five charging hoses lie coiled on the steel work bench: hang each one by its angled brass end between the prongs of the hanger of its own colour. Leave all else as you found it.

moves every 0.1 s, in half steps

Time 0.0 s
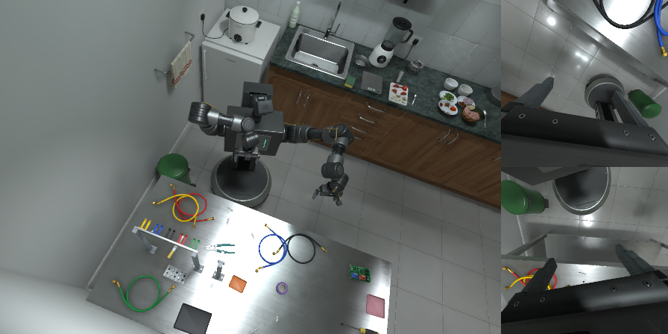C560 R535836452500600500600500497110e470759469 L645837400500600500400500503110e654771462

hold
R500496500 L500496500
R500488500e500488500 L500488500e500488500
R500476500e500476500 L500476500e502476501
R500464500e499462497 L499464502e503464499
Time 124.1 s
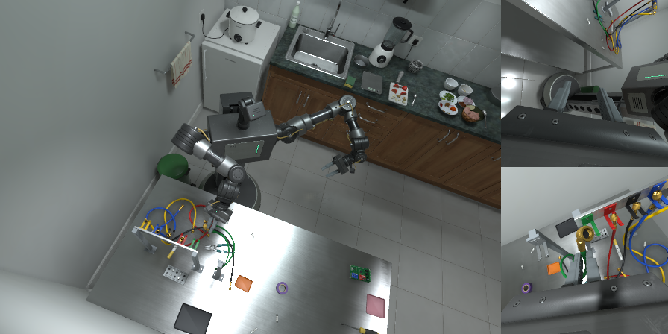C560 R489800337465572440414501551008e466725407 L653840443422556471437435543050e673777521

R456586494461494518500e545528464
R457580490462494516500
R461562479471496513500
R471540471481496507500
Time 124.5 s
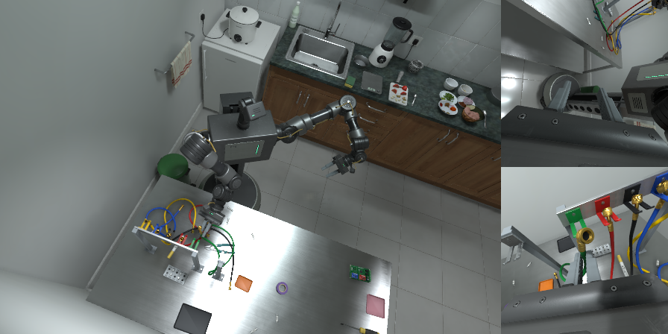C560 R482815336460551424412503548008e475732399 L653840443422556471437435543050e673777522

R481518477
hold
hold
hold
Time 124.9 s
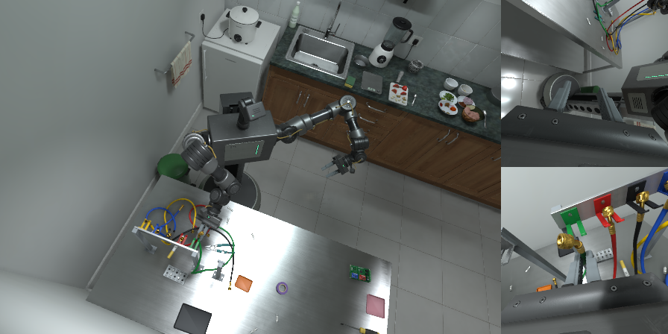C560 R479817333460547421412504547008e475734396 L653840443422556471437435543050e673777521

hold
R501500498
hold
hold
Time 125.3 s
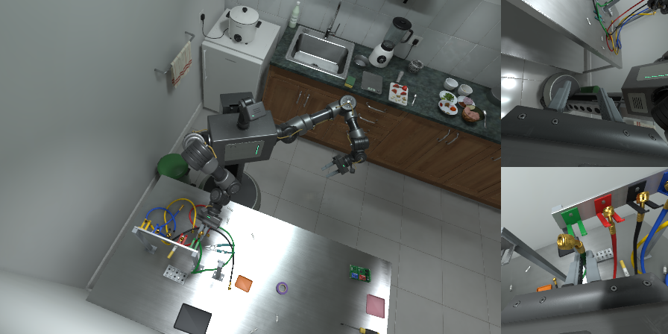C560 R479817332460548421412504547008e475734396 L653840443422556471437435543050e673777521

R492500483499502502500
R485502467
R482504461
R484502462
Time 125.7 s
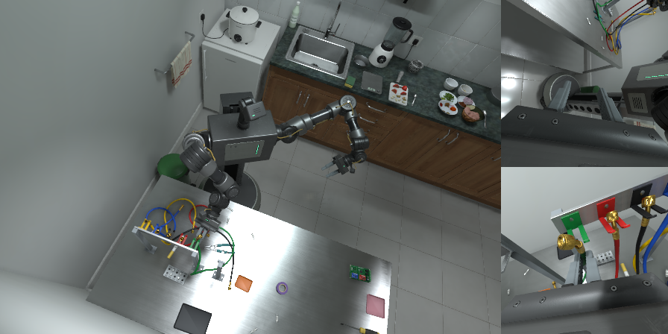C560 R477817328459547422412503548008e473736394 L653840443422556471437435543050e673777522

R486500466
R488500469
R490506475
R494512480
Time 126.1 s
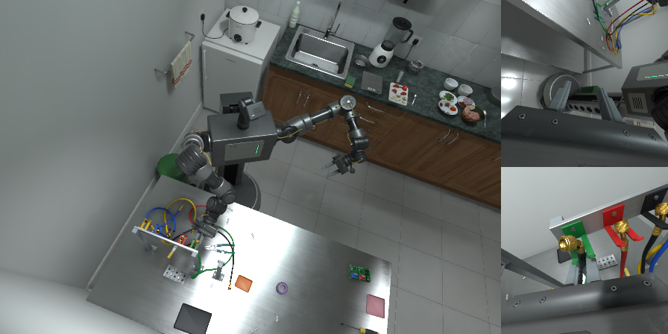C560 R475818322459547422412503548008e469738391 L653840443422556471437435543050e673777522

R494518487
R495520492
R498514496
hold
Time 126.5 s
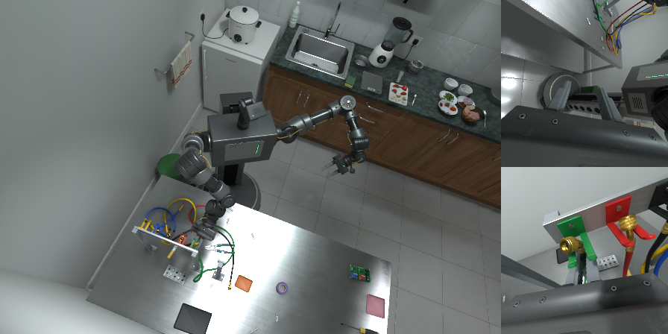C560 R474821320459547422412504548008e469741389 L653840443422556471437435543050e673777522

hold
hold
R499500502500500500532
hold
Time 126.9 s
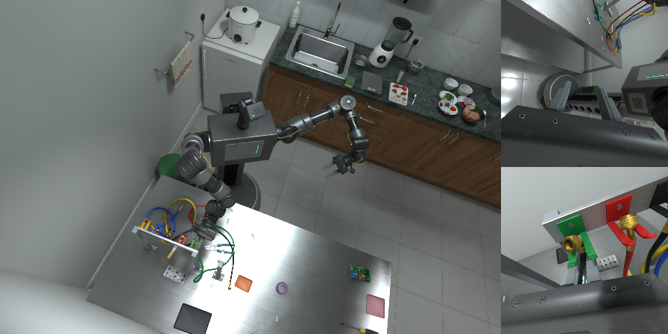C560 R474821320459547422412504548010e469741388 L653840443422556471437435543050e673777521

hold
hold
hold
hold
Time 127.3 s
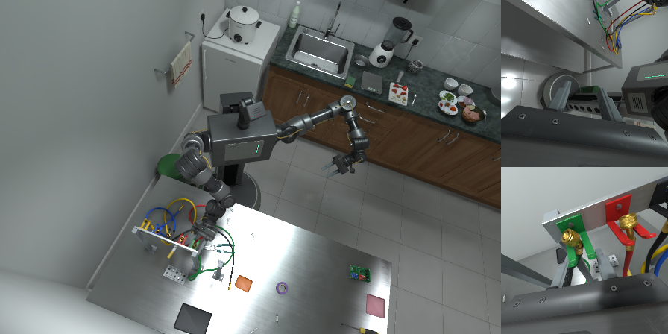C560 R474821320459547422412504548041e469741388 L653840443422556471437435543050e673777521

R504494500500500500514
R512484503
R522480514e523484519
R527484533
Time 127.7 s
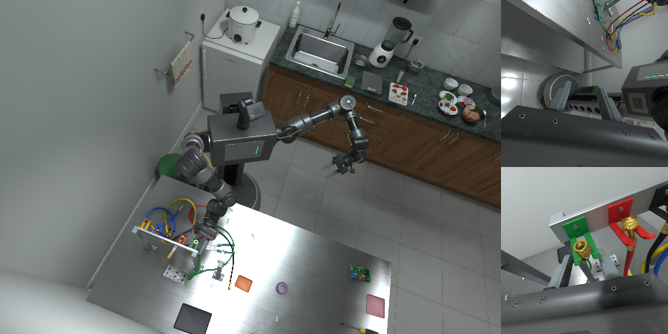C560 R476819321459547422412504548054e471739390 L653840443422556471437435543050e673777521

R535490557
R548490579502498501500e567468551
R560478590503496502500e580456577
R567462593505494503500e567450590
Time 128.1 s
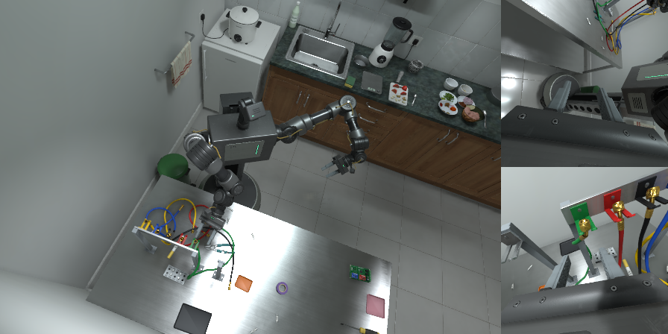C560 R485817334460547421411503546055e482733399 L653840443422556471437435543050e673777521

R570442581507490504500e530448589
R566422557510486504500e495446584
R560408537511484505500
R555404522511484505500
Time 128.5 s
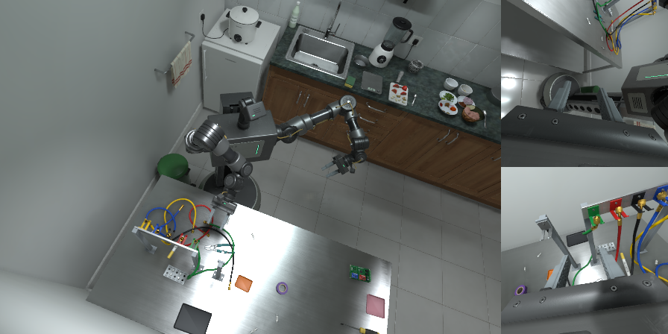C560 R498803346465550421408498539055e485723416 L653840443422556471437435543050e673777521

R545414514511484505500
R535432508507488504500
R521458501505492503500
R510480499
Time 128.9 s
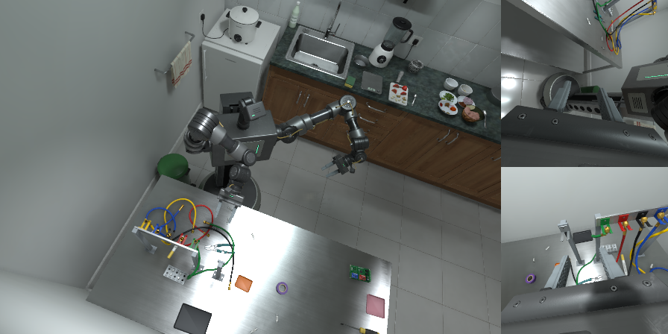C560 R505790348470554421405493531055e480719423 L653840443422556471437435543050e673777521

R501494498
hold
hold
hold
